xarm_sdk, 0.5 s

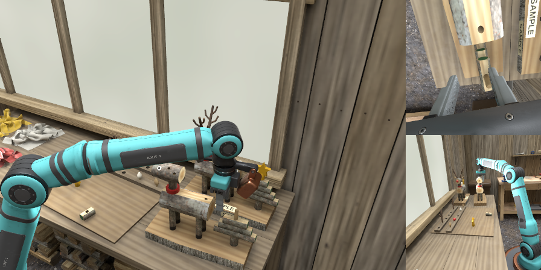R 542 -598 225, 2 1 -100, 97 22 2, 46. Base. Camera -168 -979 930, 73 47 -50, 55 -84 1
arm.set_servo_cartesian([541.8, -598.5, 225.4, 178.8, -0.3, 102.8])
arm.set_gripper_position(357)
base.move(0.0, 0.0, 0.0)

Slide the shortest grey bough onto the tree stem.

arm.set_servo_cartesian([441.7, -488.4, 221.7, 175.9, -0.5, 112.7])
base.move(0.0, 0.1, 0.0)
